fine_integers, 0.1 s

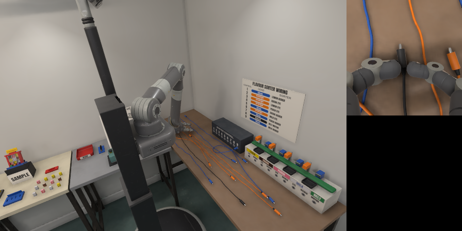R 430 472 13, 32 54 -78, 93 -34 14, 7, tips 0 -17 157, 30 119 162, 0 14 159, -30 123 158. Base. Camera -148 -779 882, 36 82 -45, 88 -46 -14
42999,47233,1344,-22047,-16134,-8869,720,0,-1680,15739,3034,11945,16159,0,1370,15939,-3034,12350,15773,0,0,0

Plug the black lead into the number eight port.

43739,47076,1196,-22275,-15176,-9753,853,0,-1673,15787,3034,12140,15946,0,1479,15986,-3034,12463,15665,2,0,1
